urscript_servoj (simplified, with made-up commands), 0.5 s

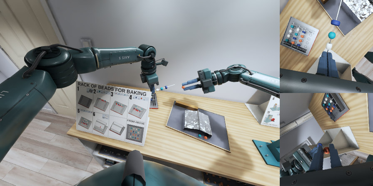R joints 80 65 -88 82 -34 59 28, 533 -264 250, 23 84 -50, -42 -38 -83, 16. L joints 99 -2 -102 59 -71 73 -23, 533 -90 227, 4 -21 -98, -99 -16 0, 1. Torso joints 489. Base. Camera 114 -4 576, 76 -3 -65, -4 -100 0
right: servoj([1.4006, 1.1428, -1.5285, 1.4268, -0.5871, 1.0364, 0.4916])
right: rq_move(217)
left: servoj([1.7243, -0.0307, -1.7849, 1.0325, -1.2473, 1.2664, -0.3952])
left: rq_move(253)
set_torso([0.489])
set_base([0.000, 0.000, 0.0000])

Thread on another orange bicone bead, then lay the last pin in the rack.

right: servoj([1.3559, 1.0917, -1.4884, 1.3971, -0.4811, 1.0126, 0.4886])
right: rq_move(226)
left: rq_move(255)
